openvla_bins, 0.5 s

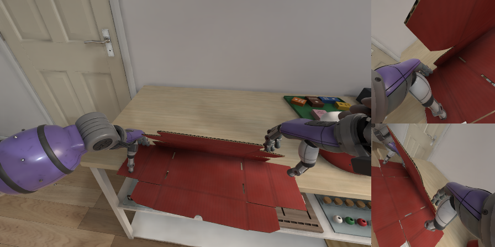R 218 82 374, -5 73 68, -38 -65 66, 52, tips 15 13 124, 20 79 125, 4 81 126, -12 81 122. L -160 110 562, 1 78 62, -22 61 -76, 96, tips 15 13 123, 21 -106 124, 4 -107 125, -13 -107 122. Base. Camera 1197, 0 -80 -59

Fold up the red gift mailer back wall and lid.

129 128 130 128 128 128 136 128 128 128 128 129 127 128 128 128 128 128 128 128 128 128 128 128 128 238 128 125 128 128 128 128 128 129 128 128 128 128 128 128 128
